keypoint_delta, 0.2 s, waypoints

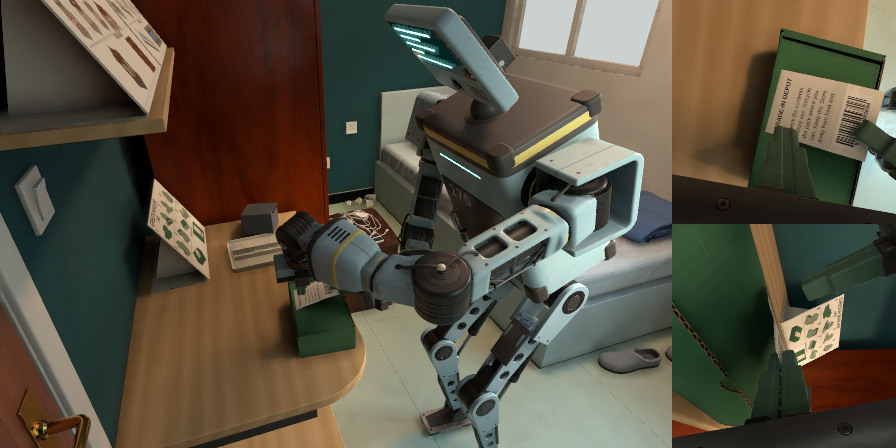R -22 657 848, -96 18 22, -20 -98 -7, 0. L -104 630 808, -6 94 33, 98 -1 21, 0. Base. Camera 1517, -1 49 87, 100 3 0

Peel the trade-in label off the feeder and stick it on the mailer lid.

R504509500 L499516520499501500499501500 B500500500
